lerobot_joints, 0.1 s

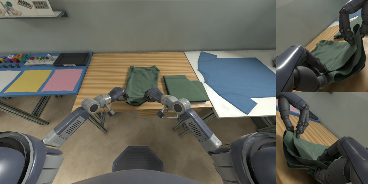R joints 85 30 -108 110 52 -37 -19, 449 -54 211, 27 39 -88, 69 56 46, 1, tips 14 37 125, 23 52 126, 4 53 128, -13 47 122, -27 49 109. L joints 82 41 -110 109 57 -28 -13, 457 79 209, 27 -39 -88, -71 54 -46, 0, tips 15 -39 125, 22 -54 127, 1 -50 127, -13 -47 122, -28 -49 110. Torso joints 575. Base. Head 0 54. Camera 105 0 766, 58 0 -81, 0 -100 0
{"right_j1.pos": 85.3, "right_j2.pos": 29.6, "right_j3.pos": -108.2, "right_j4.pos": 109.8, "right_j5.pos": 52.4, "right_j6.pos": -37.2, "right_j7.pos": -18.8, "right_grip.pos": 1, "right_thumb_x.pos": 14.5, "right_thumb_y.pos": 36.6, "right_thumb_z.pos": 125.2, "right_index_x.pos": 22.7, "right_index_y.pos": 52.0, "right_index_z.pos": 125.7, "right_middle_x.pos": 4.5, "right_middle_y.pos": 53.0, "right_middle_z.pos": 128.0, "right_ring_x.pos": -12.9, "right_ring_y.pos": 47.2, "right_ring_z.pos": 122.1, "right_little_x.pos": -27.5, "right_little_y.pos": 49.1, "right_little_z.pos": 109.4, "left_j1.pos": 82.1, "left_j2.pos": 40.9, "left_j3.pos": -109.9, "left_j4.pos": 108.6, "left_j5.pos": 56.9, "left_j6.pos": -28.3, "left_j7.pos": -12.7, "left_grip.pos": 0, "left_thumb_x.pos": 14.9, "left_thumb_y.pos": -38.7, "left_thumb_z.pos": 125.2, "left_index_x.pos": 22.5, "left_index_y.pos": -53.6, "left_index_z.pos": 126.7, "left_middle_x.pos": 1.4, "left_middle_y.pos": -49.6, "left_middle_z.pos": 127.2, "left_ring_x.pos": -12.9, "left_ring_y.pos": -47.4, "left_ring_z.pos": 122.0, "left_little_x.pos": -28.0, "left_little_y.pos": -49.1, "left_little_z.pos": 109.6, "t1.pos": 575.2, "forward.pos": 0.0, "left.pos": 0.0, "turn_left.pos": 0.0, "pan.pos": -0.1, "tilt.pos": 54.4}

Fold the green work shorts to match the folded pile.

{"right_j1.pos": 85.3, "right_j2.pos": 29.5, "right_j3.pos": -107.7, "right_j4.pos": 110.2, "right_j5.pos": 52.0, "right_j6.pos": -38.1, "right_j7.pos": -18.0, "right_grip.pos": 0, "right_thumb_x.pos": 20.1, "right_thumb_y.pos": 76.1, "right_thumb_z.pos": 105.2, "right_index_x.pos": 18.8, "right_index_y.pos": 32.6, "right_index_z.pos": 116.0, "right_middle_x.pos": 5.1, "right_middle_y.pos": 36.6, "right_middle_z.pos": 119.1, "right_ring_x.pos": -12.8, "right_ring_y.pos": 46.9, "right_ring_z.pos": 121.9, "right_little_x.pos": -27.1, "right_little_y.pos": 49.3, "right_little_z.pos": 109.3, "left_j1.pos": 82.5, "left_j2.pos": 40.3, "left_j3.pos": -109.7, "left_j4.pos": 109.0, "left_j5.pos": 55.1, "left_j6.pos": -29.3, "left_j7.pos": -11.7, "left_grip.pos": 0, "left_thumb_x.pos": 19.7, "left_thumb_y.pos": -76.6, "left_thumb_z.pos": 105.2, "left_index_x.pos": 18.6, "left_index_y.pos": -30.6, "left_index_z.pos": 116.0, "left_middle_x.pos": 5.5, "left_middle_y.pos": -36.7, "left_middle_z.pos": 120.1, "left_ring_x.pos": -12.9, "left_ring_y.pos": -47.3, "left_ring_z.pos": 122.0, "left_little_x.pos": -27.9, "left_little_y.pos": -49.0, "left_little_z.pos": 109.6, "t1.pos": 575.2, "forward.pos": -0.2, "left.pos": 0.0, "turn_left.pos": 0.0, "pan.pos": -0.1, "tilt.pos": 54.4}
